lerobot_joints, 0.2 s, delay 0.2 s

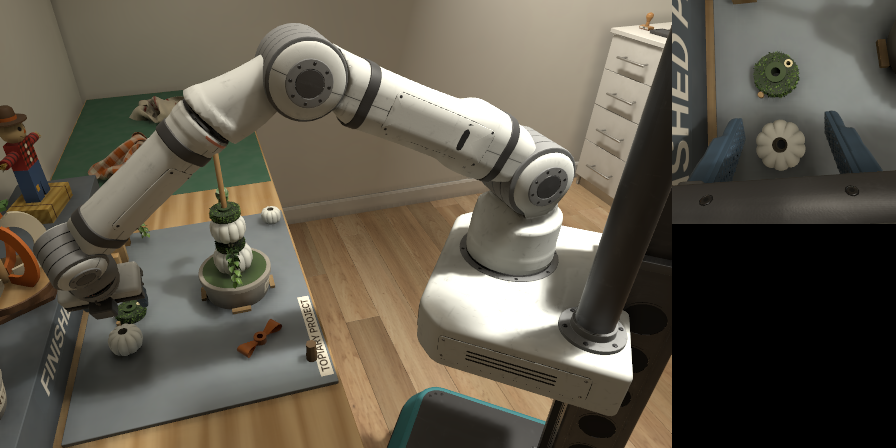R joints -41 56 73 -39 59 -65, 639 342 102, 34 -42 -84, -78 -63 0, 65. Torso joints 489. Base. Camera 41 760 668, 35 -76 -55, -91 -41 -2
{"j1.pos": -40.8, "j2.pos": 56.0, "j3.pos": 72.6, "j4.pos": -38.7, "j5.pos": 59.4, "j6.pos": -65.4, "grip.pos": 59, "t1.pos": 489.2, "forward.pos": 0.0, "left.pos": 0.0, "turn_left.pos": 0.0}

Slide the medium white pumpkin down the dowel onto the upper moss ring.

{"j1.pos": -42.4, "j2.pos": 59.8, "j3.pos": 69.7, "j4.pos": -41.0, "j5.pos": 60.6, "j6.pos": -62.4, "grip.pos": 59, "t1.pos": 489.3, "forward.pos": 0.0, "left.pos": 0.0, "turn_left.pos": 0.0}
